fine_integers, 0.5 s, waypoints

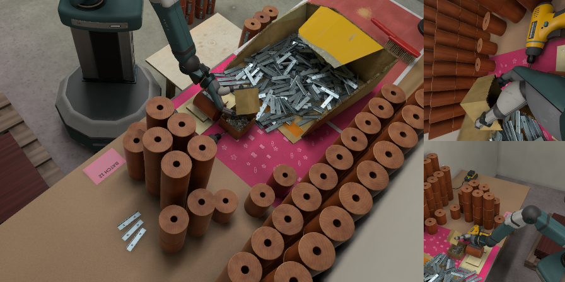R 504 575 835, 20 97 16, 74 -4 -67, 86, tips 15 -6 125, 21 100 126, 5 92 126. Camera 1257 301 1829, -51 13 -85, 5 99 13
50355,57539,83540,-13883,-4525,-8480,8620,1547,-553,12481,2075,9964,12616,450,9169,12625

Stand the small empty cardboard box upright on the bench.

50475,57337,85422,-14381,-5441,-8562,7131,1574,441,12666,2096,9375,12810,487,8524,12590
